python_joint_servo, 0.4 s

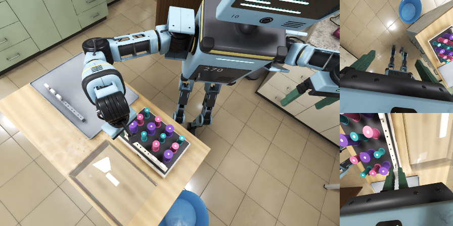R joints 106 70 -68 99 93 -108 -23, 454 -437 1059, -4 3 -100, 78 -62 -5, 11. L joints 144 28 -77 91 -59 115 -107, 412 129 1285, 0 0 -100, 0 -100 0, 110. Torso joints 446. Base. Camera 695 -343 1692, -46 11 -88, -1 99 13
right.servo_j([1.852, 1.227, -1.185, 1.725, 1.631, -1.885, -0.396])
right.gripper.move(0.011)
left.servo_j([2.507, 0.485, -1.345, 1.583, -1.026, 2.009, -1.862])
left.gripper.move(0.110)
torso.move(0.446)
base.move(0.000, 0.000, 0.000)

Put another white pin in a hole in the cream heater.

right.servo_j([1.860, 1.000, -1.216, 1.650, 1.603, -1.858, -0.250])
right.gripper.move(0.000)
left.servo_j([2.506, 0.486, -1.345, 1.585, -1.026, 2.008, -1.861])
